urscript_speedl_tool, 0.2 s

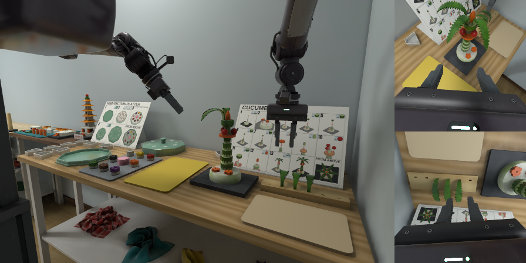R 273 152 642, 2 100 3, -93 0 37, 30. L -63 52 735, 64 76 5, 7 0 -100, 70. Base. Camera 1095, 0 18 98, 100 0 0

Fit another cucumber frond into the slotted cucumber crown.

speedl(in_tool([0.056, -0.170, 0.153, -0.03, 0.09, 0.30]), a=5) # right
rq_move(186) # right
speedl(in_tool([0.000, 0.000, 0.000, 0.00, 0.00, 0.00]), a=5) # left
rq_move(93) # left
set_base([0.000, 0.000, 0.00])
